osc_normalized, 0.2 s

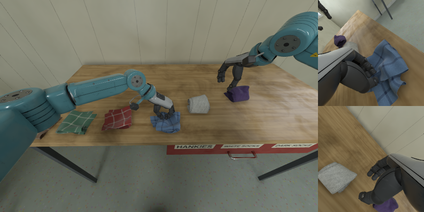R 606 -271 963, 0 0 -100, 98 18 1, 44, tips 15 17 124, 21 76 125, 4 77 125. L 551 -21 816, 0 -1 -100, -7 100 -1, 6, tips 16 -40 122, 20 -59 123, 4 -62 124. Base. Head 0 45. Camera 210 0 1227, 71 0 -71, 0 -100 0

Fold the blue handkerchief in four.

[0.000, 0.000, 0.000, 0.000, 0.000, 0.000, 0.08, 0.000, 0.000, 0.000, 0.000, 0.000, 0.000, 0.000, 0.000, 0.000, 0.000, 0.011, 0.001, 0.000, 0.000, 0.000, 0.60, -0.005, 0.034, 0.009, 0.003, -0.015, 0.006, 0.000, -0.007, 0.005, 0.000, 0.000, 0.000, 0.000, 0.000]
